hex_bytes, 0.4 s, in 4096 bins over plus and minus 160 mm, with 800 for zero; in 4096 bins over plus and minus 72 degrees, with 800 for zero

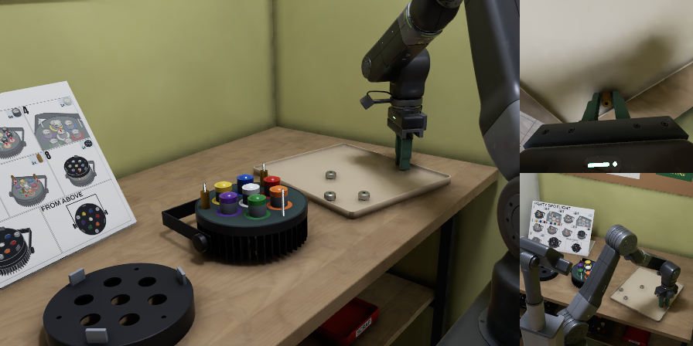R 313 386 1099, 0 100 0, -5 0 100, 24. Base. Camera 414, -1 34 94, 100 4 0

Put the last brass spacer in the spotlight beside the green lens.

8037FF7DC800800800FFF800800800
